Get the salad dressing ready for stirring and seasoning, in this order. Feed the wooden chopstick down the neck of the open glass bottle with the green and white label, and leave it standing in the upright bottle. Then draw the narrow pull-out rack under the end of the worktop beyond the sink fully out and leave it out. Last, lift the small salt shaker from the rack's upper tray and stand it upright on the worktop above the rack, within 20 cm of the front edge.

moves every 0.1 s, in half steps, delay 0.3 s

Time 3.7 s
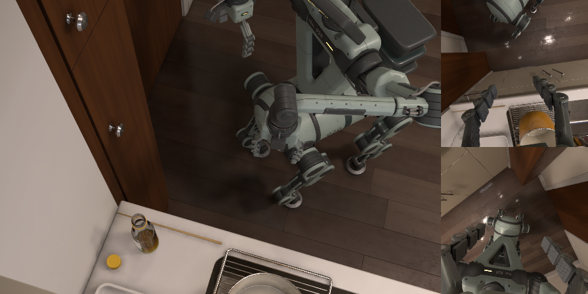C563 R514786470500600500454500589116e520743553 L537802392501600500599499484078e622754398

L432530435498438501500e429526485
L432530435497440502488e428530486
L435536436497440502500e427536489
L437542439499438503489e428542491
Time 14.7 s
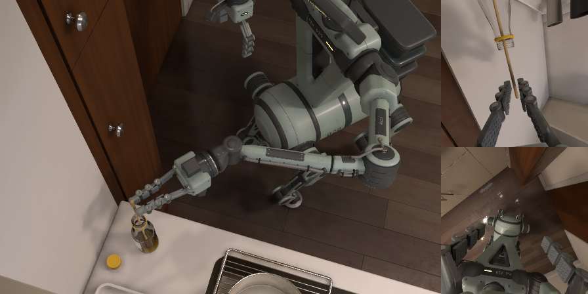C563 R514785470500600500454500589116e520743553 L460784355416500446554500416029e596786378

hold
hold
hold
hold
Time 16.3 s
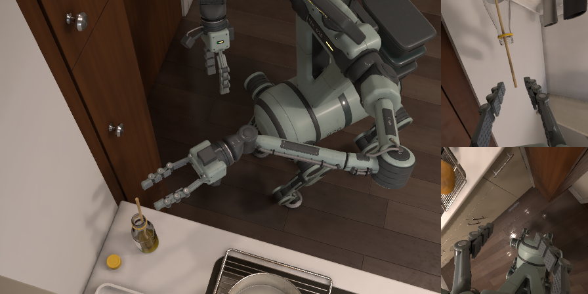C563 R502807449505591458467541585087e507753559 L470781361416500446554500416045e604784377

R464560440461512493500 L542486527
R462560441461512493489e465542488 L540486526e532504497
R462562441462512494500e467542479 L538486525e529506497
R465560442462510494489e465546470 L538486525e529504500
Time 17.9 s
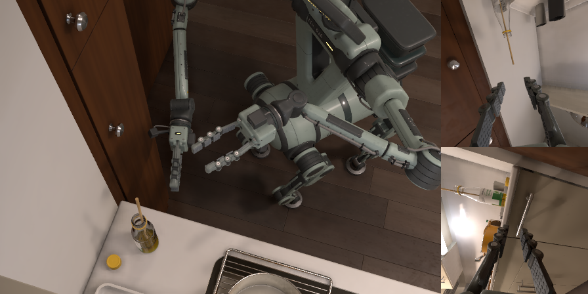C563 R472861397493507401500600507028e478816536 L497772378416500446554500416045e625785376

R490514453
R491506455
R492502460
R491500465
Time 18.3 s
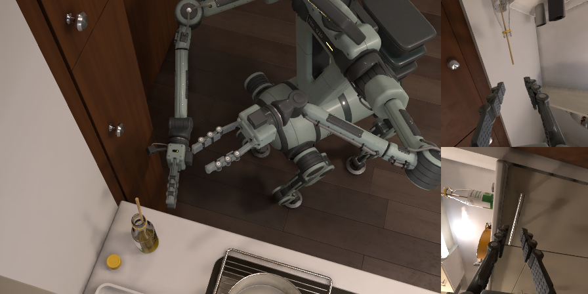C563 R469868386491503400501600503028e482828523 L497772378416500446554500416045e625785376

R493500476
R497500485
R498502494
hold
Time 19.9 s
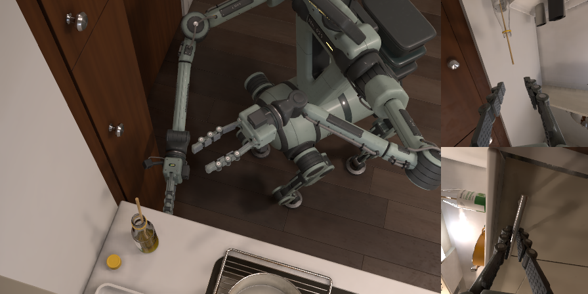C563 R467868378491503400501600503011e486829514 L497772378416500446554500416045e625785376

R517502554
R523502574e473488571
R527502586e474482576
R529502592e477482581
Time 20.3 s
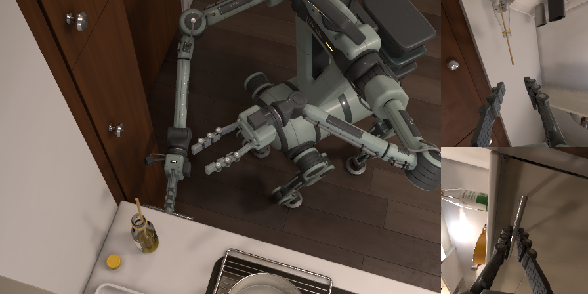C563 R468868382490503401501600503011e484829517 L497772378416500446554500416045e625785376

R531502595e482486587
R530502598e487486584
R530502598
R530502598
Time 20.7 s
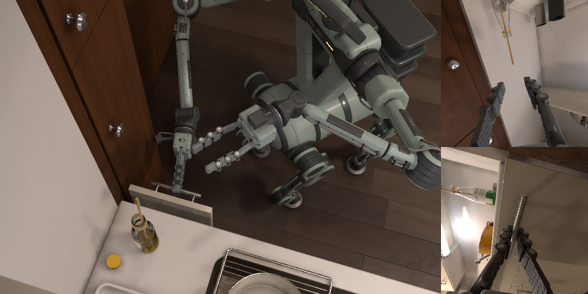C563 R474868401490503401501600503011e479826534 L497772378416500446554500416045e625785376

R530502598
R529502596
R531502595e512490589
R530502598e519492591
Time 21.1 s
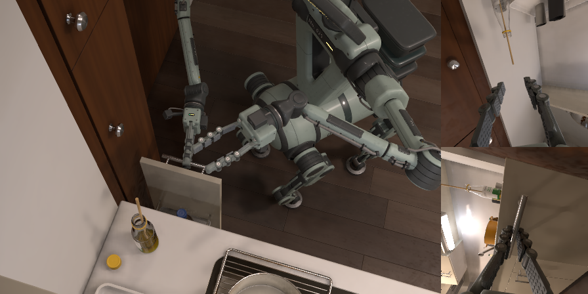C563 R481868422490503401501600503011e477823553 L497772378416500446554500416045e625785376

R530502598e530514605
R530504598e538516609
R530502598e549516607
R530502598e560516609
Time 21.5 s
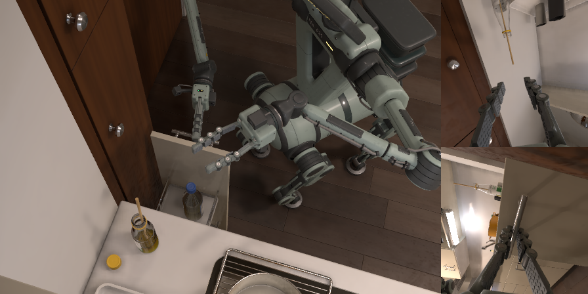C563 R488868444490503401501600503011e480822573 L497772378416500446554500416045e625785376

R530502598e568510604
R530502598e577504600
R531502595e583496594
R529502589e587494581
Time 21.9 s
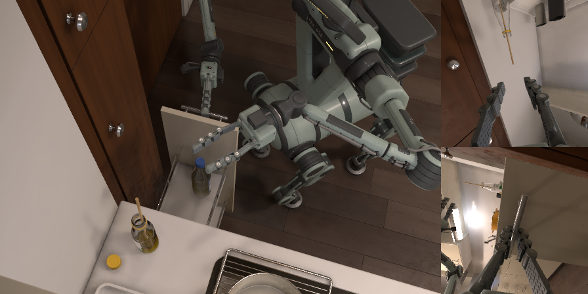C563 R495868468491503400501600503011e494825604 L497772378416500446554500416045e625785376

R525502580e586492572
R522502567
R517502556
R513504540
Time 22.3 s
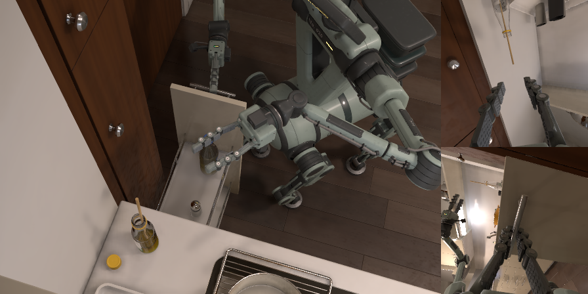C563 R501868486492503400501600503011e508824619 L497772378416500446554500416045e625785376

R509504528
R505504518
R505504514
hold
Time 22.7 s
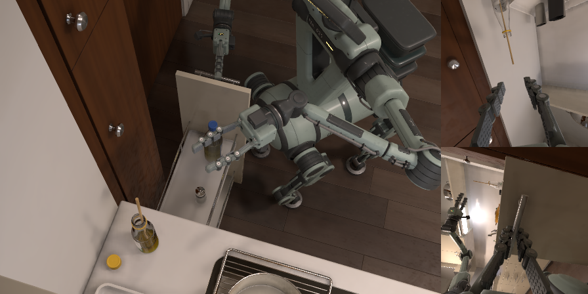C563 R504868496492503400501600503011e522822628 L497772378416500446554500416045e625785376

hold
hold
R500500500500500500500
hold
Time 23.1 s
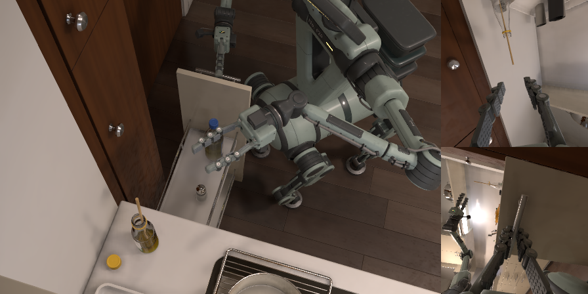C563 R504868498492503400501600503011e525822630 L497772378416500446554500416045e625785376

hold
hold
R500500500500500500516
hold
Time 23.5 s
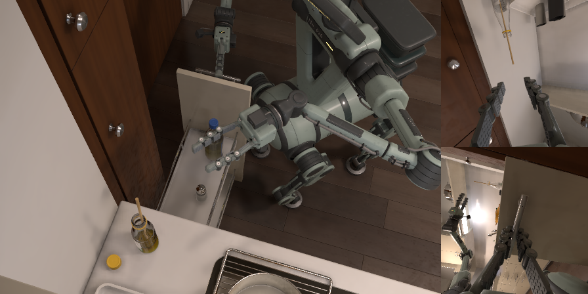C563 R504868498491503400501600503011e525822630 L497772378416500446554500416045e625785376

hold
hold
hold
hold
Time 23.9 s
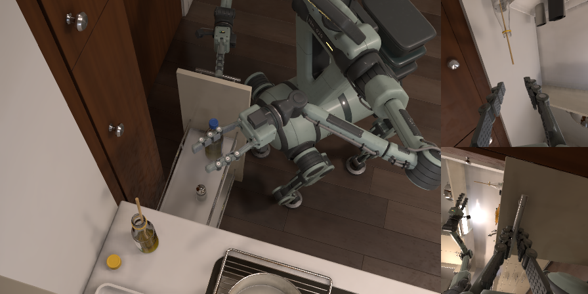C563 R504868498491503400501600503011e525822630 L497772378416500446554500416045e625785376

R501500504
R504502517
R506502530502502499500
R506500542e545480520
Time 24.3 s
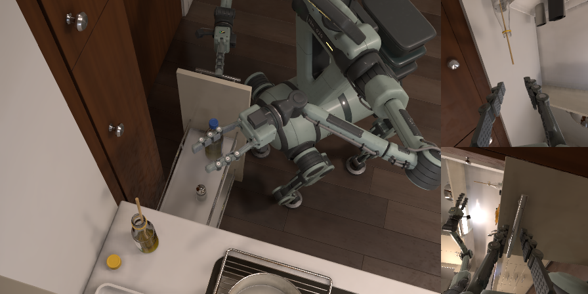C563 R504868498492503400501600503027e525822630 L497772378416500446554500416045e625785376

R508498548500500500500e546470517 Le501496502
R510498551e543466514
R512500550
R512496550
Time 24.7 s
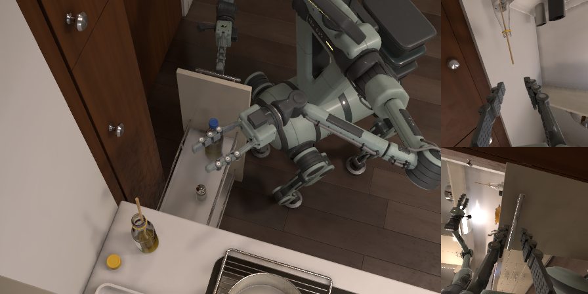C563 R506868505490503401501600503027e532819633 L497772378416500446554500416045e625785376

R510498547e526464502
R506500534e512468499
R502500521e506484498
hold
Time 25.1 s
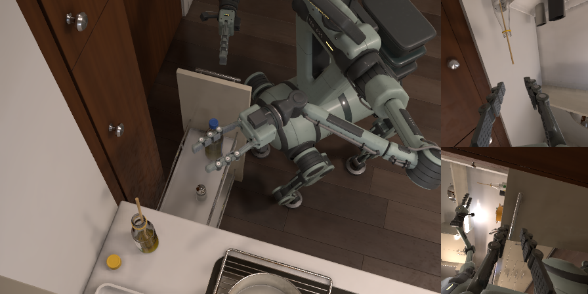C563 R508867517491504401501600503027e543812636 L497772378416500446554500416045e625785377

R501500502
hold
hold
hold
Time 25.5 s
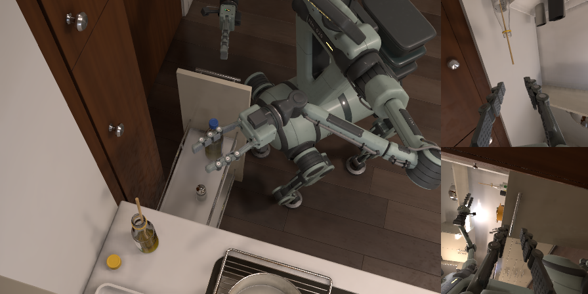C563 R509867521491503400501600503027e545807636 L497772378416500446554500416045e625785377

L501506497503500498500
L502516492509500496500
L502526484517500496500
L503536479524500496500e513502501
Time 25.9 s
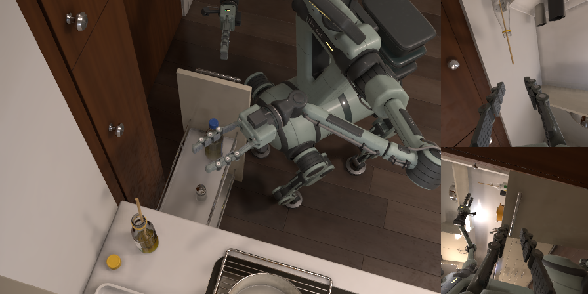C563 R509867521491503400501600503027e545807636 L497772378416501446554501416045e625785377

L508546476533498495500e517500503
L511554473541496496500e519498504
L513562472548496496500e521502503
L516566474555496496500e524504503
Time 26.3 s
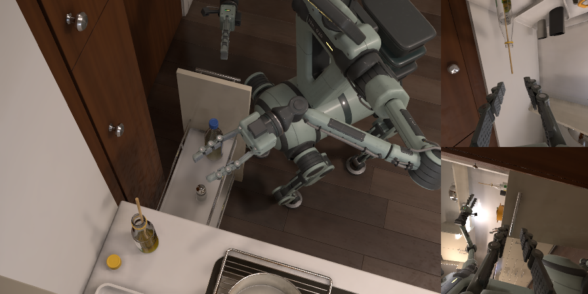C563 R509867521491503400501600503027e545807636 L497779374416511447554511417045e627786377

L522570475562494499500e528504505
L524568481569490502500e528504505
L524564486574488503500e527508504
L524558493577488506500e527510504
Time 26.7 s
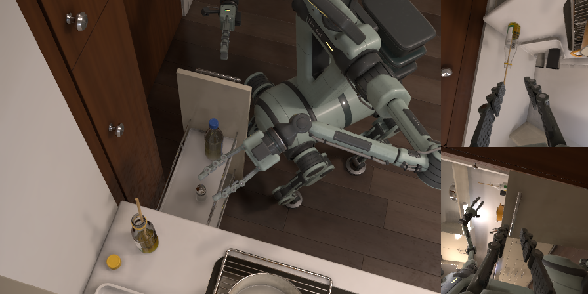C563 R509867521491503400501600503027e545807636 L501793369418533453557541429045e632786377

L522548497580484511500e529510504
L522536500584482513500e527514504
L517524500585482515500e527516504
L513514498586480516500e525512505
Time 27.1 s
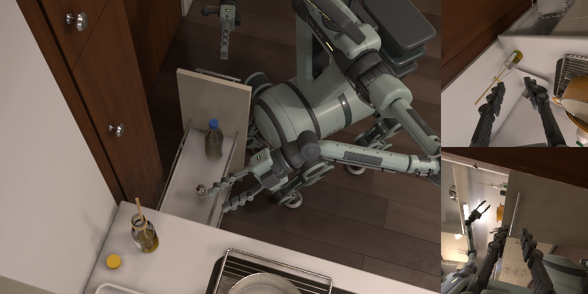C563 R509867521491503400501600503027e545807636 L507808366419553473559577476045e640789378

L512504497584478518500e522514504
L512494492580478518500e521518503
L509486484578478519500e521518503
L505482479576478519500e517520500
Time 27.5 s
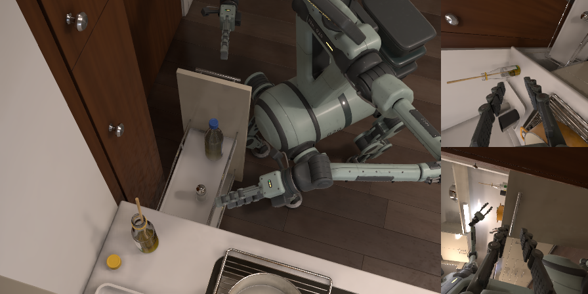C563 R509867521491503400501600503027e545807636 L510811366416553494549581531045e644791379

L505482475571480519500e514520500
L507480471564480519500e514514503
L507480468557482517500e511512502
L506482469549486515500e507514500
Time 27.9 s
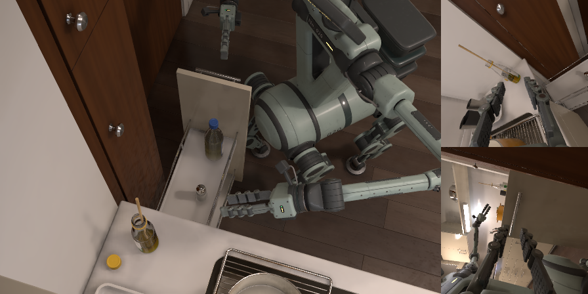C563 R509867521491503400501600503027e545807636 L512808362408539507529553580045e649796379

L505488472542488512500e507512500
L505490475533490509500
L504492481524492508500
L502496489515494504500
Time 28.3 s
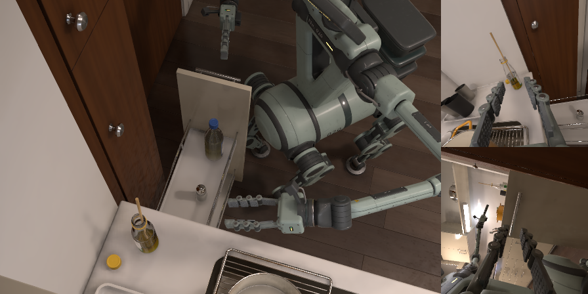C563 R509867521491503400501600503027e545807636 L513804354403522509512513598045e652800380

L501498494508496502500
hold
hold
L500506507
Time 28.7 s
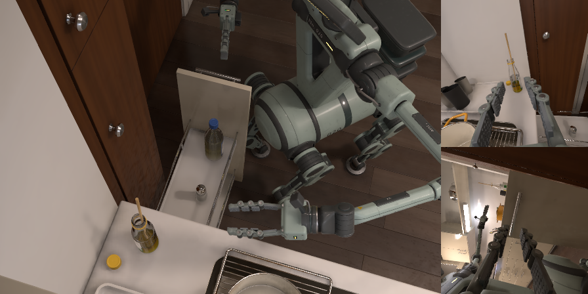C563 R509867521491503400501600503027e545807636 L514802351402518507507501600045e652802379

L501514516
L504522527
L506532534
L508544548
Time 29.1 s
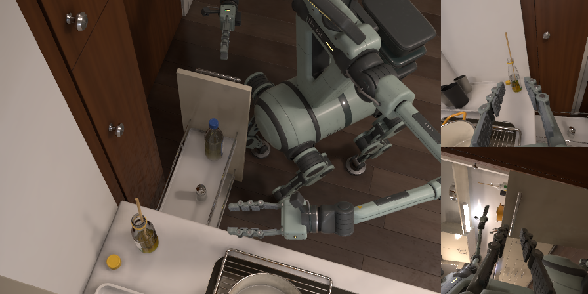C563 R509867521491503400501600503027e545807636 L514803352402518506506500600045e653802380

L511554558500502500503
L512562567
L511570573
L509576574499500498500
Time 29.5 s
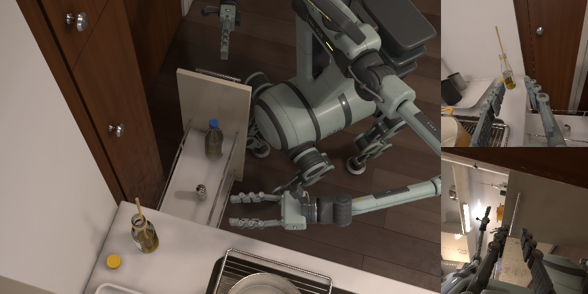C563 R509867521491503400501600503027e545807636 L516812361402517506506500600045e657803381

L507578570499500496504
L501582565
L497586560501502494500
L493590553499502491500
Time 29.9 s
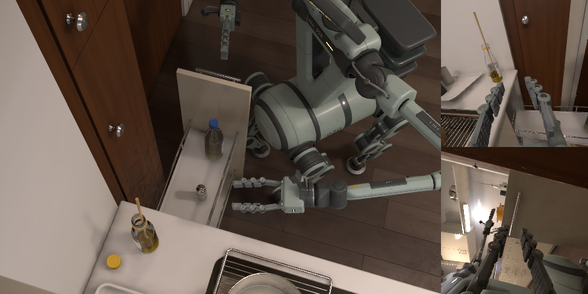C563 R509867521491503400501600503027e545807636 L518827377402518506506500600049e661805384

L488594547499500488505
L484598540499500488500
L483600538499500488503
L481600537501500487500
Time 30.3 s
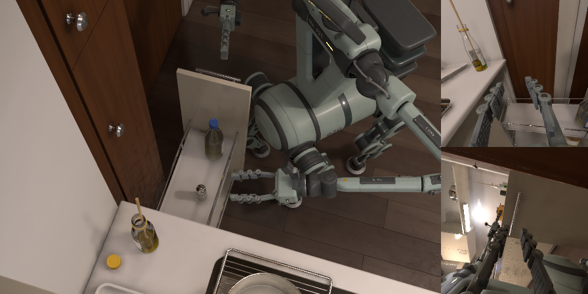C563 R509867521491503400501600503027e545807636 L516846390403522506507500600051e659812382

L479600536500500486503
L479596536500500486500
L479594536499500484500
L476588536498500479500
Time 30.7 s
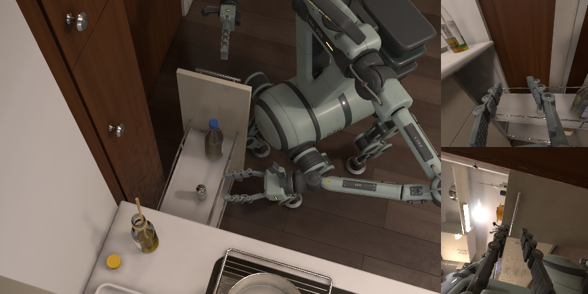C563 R509867521491503400501600503027e545807636 L512868399405531506506500600059e650823377

L471578536498500475505
L468568534497498471500
L465562534498498465500
L463552535499500460500
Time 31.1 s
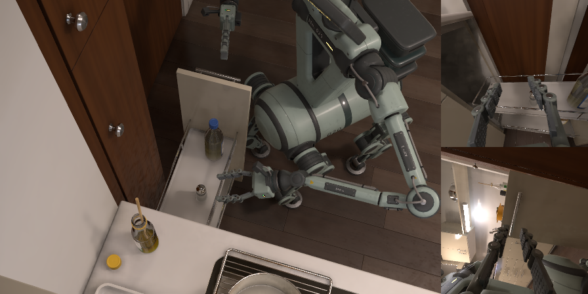C563 R509867521491503400501600503027e545807636 L506889407410544506506500600062e640838375

L460544534497500456503
L464538529498498458500
L469532526499498462500
L476524521497500471500
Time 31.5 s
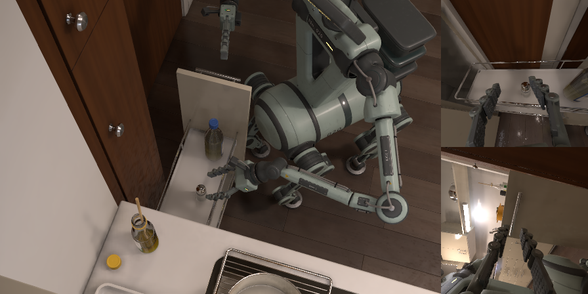C563 R509867521491503400501600503027e545807636 L498902414426567504505500600067e621846373

L481518515498500479500
L488516508500500486500
L493514504500500493500
L495506503501498497500
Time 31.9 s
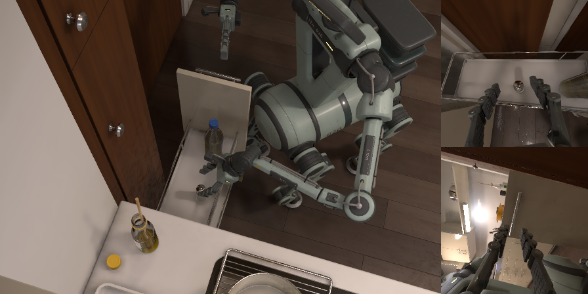C563 R509867521491503400501600503027e545807636 L491908419445584502505501600068e600848375

hold
L500498500500500500500
hold
L500502500
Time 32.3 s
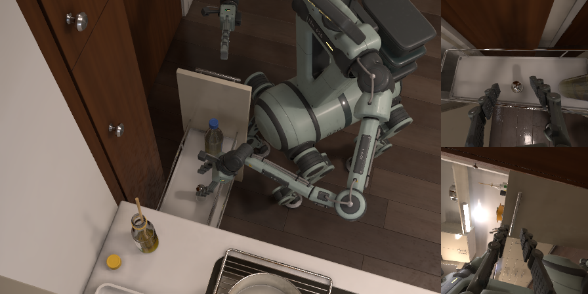C563 R509867521491503400501600503027e545807636 L490911420450587502504500600068e594849377

L497510499
L497522499
L496540501
L497554502
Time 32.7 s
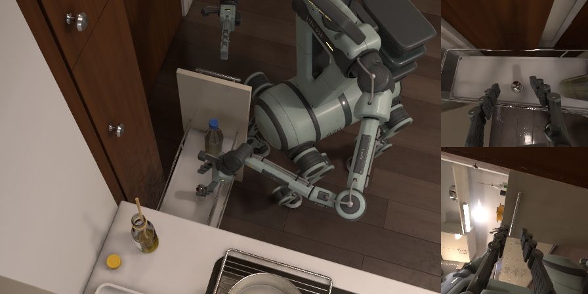C563 R509867521491503400501600503027e545807636 L490911420450587502504500600068e594849377

L498564501
L500564500
L500558500
L500548500
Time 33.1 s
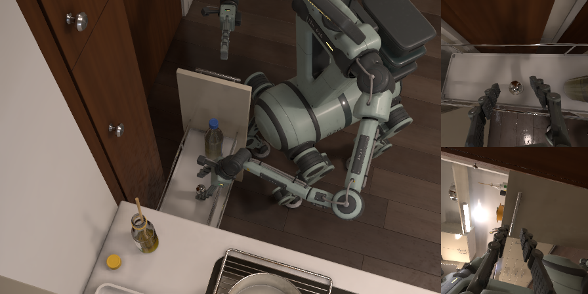C563 R509867521491503400501600503027e545807636 L489921421450587502504500600068e593852378

L502532499
L503518501
L500508500
hold
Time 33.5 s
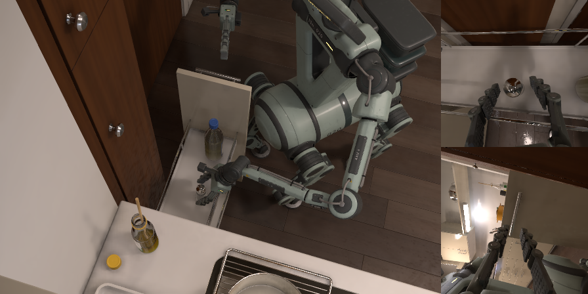C563 R509867521491503400501600503027e545807636 L489933420450587502504500600068e593858381

hold
L500498500500500500460
L500498500500500500460
L500500500500500500460
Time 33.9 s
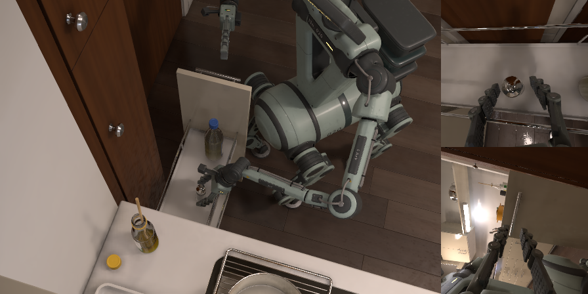C563 R509867521491503400501600503027e545807636 L489934420450587502504500600068e593859382

hold
L500500500500500500460
L500500500500500500460
L500500500500500500460
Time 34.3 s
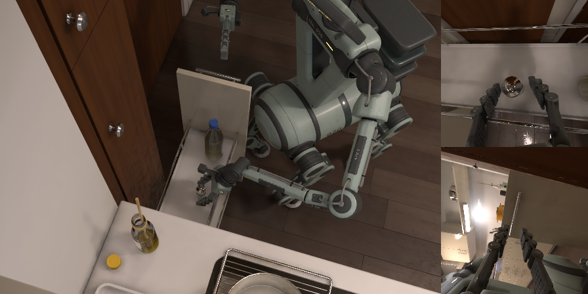C563 R509867521491503400501600503027e545807636 L489934420450587502504500600059e593859382

hold
hold
hold
L500488500
